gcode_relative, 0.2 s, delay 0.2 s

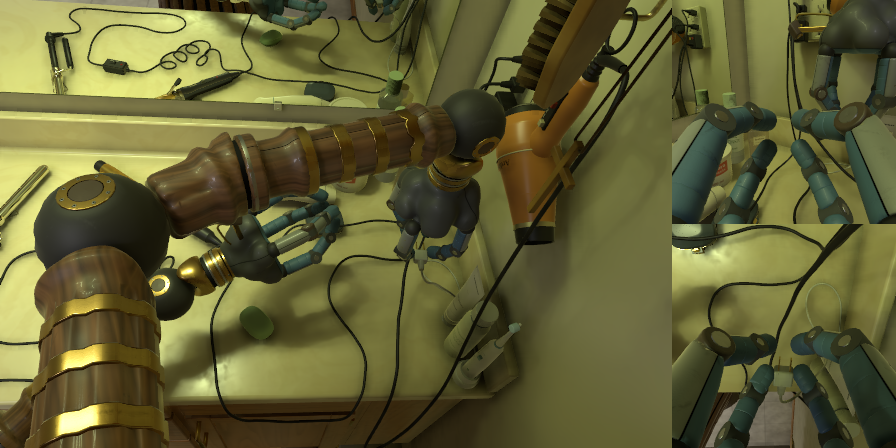R 741 -294 183, 6 -2 -100, -42 -91 -1, 32, tips 0 -24 179, 24 0 179, 0 28 181, -28 0 181. L 727 -125 202, 72 -67 17, -57 -44 70, 30, tips 0 25 179, 24 0 179, 0 -25 179, -24 0 179. Base. Camera 266 -212 852, 56 8 -82, 28 -96 10

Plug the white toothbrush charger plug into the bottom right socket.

T1 G91 G1 X1.1 Y7.8 Z8.2 A-0.6 B-0.9 C-7.9 S16.8
T1 M100 (middle) 1.0 -1.7 -1.1
T1 M100 (ring) 2.6 -0.6 -0.9
T2 G91 G1 X0.0 Y0.0 Z0.0 A0.0 B0.0 C0.0 S29.9
